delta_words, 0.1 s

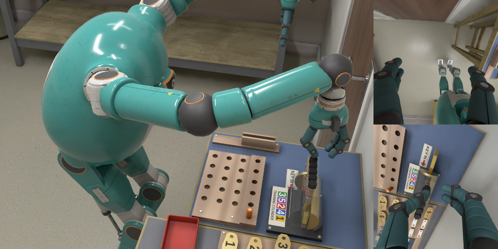R 332 810 853, 7 100 1, 98 -7 18, 21, tips 0 -19 145, 12 19 147, -12 19 147. L 315 770 1367, 0 100 0, -22 0 -98, 126, tips 0 75 145, 12 -74 147, -12 -74 147. Base. Camera 974, 0 65 76, 100 0 0

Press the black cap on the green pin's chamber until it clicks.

R down 8 open 1t500500500i500499500m500500500 L right 0
